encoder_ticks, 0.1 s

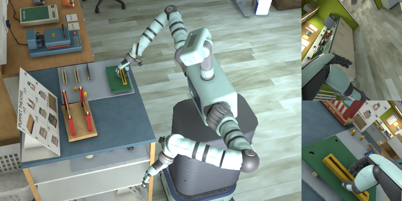R joints 73 119 -91 128 63 -30 63, 413 -433 44, -1 0 -100, 100 0 -1, 17, tips 14 25 104, 18 55 105, 4 55 105. L joints 130 113 -109 127 -132 86 -137, 462 402 204, 0 0 -100, -91 -42 0, 81, tips 13 10 103, 18 -89 104, 3 -90 105. Torso joints 169. Base. Camera 721 1164 1525, -20 -66 -72, -96 27 3
2877,3397,1016,3510,2763,1708,2763,17,14,25,104,18,55,105,4,55,105,3528,3330,808,3494,545,3023,487,81,13,10,103,18,-89,104,3,-90,105,169,0,0,2048

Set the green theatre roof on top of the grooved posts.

2882,3413,1041,3516,2825,1691,2723,2,15,44,98,17,44,102,4,48,102,3528,3330,808,3494,545,3023,487,81,13,10,103,18,-89,104,3,-90,105,169,0,0,2048
